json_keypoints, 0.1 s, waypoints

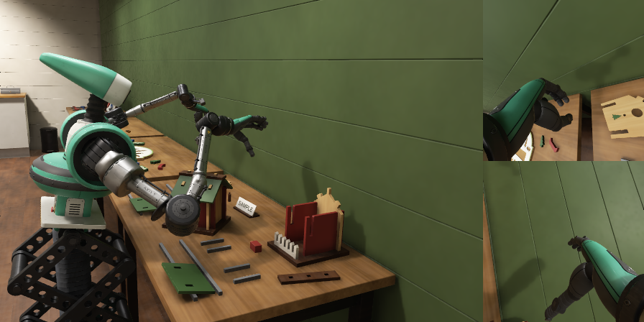R 595 -177 315, 76 -24 -61, 58 66 47, 96, tips 15 -30 113, 21 123 113, 4 124 114, -12 124 111, -29 118 92. L 612 451 277, 9 21 -97, -88 -43 -17, 24, tips 16 -27 125, 24 -66 126, 6 -67 125, -10 -41 66, -22 -39 60. Base. Camera -78 -1439 576, 42 88 -23, 90 -43 2
{"right": {"points": [503.7, -148.3, 387.7, 560.9, -215.3, 287.7, 628.7, -138.8, 342.4], "thumb": [14.6, -29.6, 113.1], "index": [20.6, 123.4, 112.7], "middle": [4.2, 123.6, 113.9], "ring": [-12.2, 123.7, 110.6], "little": [-28.7, 117.7, 91.7]}, "left": {"points": [601.7, 426.0, 393.4, 592.7, 441.7, 272.7, 631.5, 460.7, 280.3], "thumb": [15.5, -27.3, 124.5], "index": [23.8, -65.9, 125.6], "middle": [6.2, -66.5, 125.4], "ring": [-10.3, -40.7, 66.3], "little": [-21.7, -38.6, 59.7]}, "base": [0.0, 0.0, 0.000]}

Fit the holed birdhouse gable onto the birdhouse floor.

{"right": {"points": [504.1, -154.6, 386.4, 561.3, -220.8, 285.9, 629.0, -144.6, 341.1], "thumb": [15.7, -29.8, 111.7], "index": [20.6, 123.9, 112.5], "middle": [4.1, 123.6, 114.7], "ring": [-12.2, 123.9, 110.6], "little": [-29.0, 119.1, 89.7]}, "left": {"points": [602.5, 419.5, 394.9, 593.1, 435.9, 274.3, 632.8, 455.4, 282.2], "thumb": [15.5, -27.4, 124.5], "index": [23.8, -65.8, 125.6], "middle": [7.1, -66.6, 125.4], "little": [-21.4, -38.7, 59.7]}}
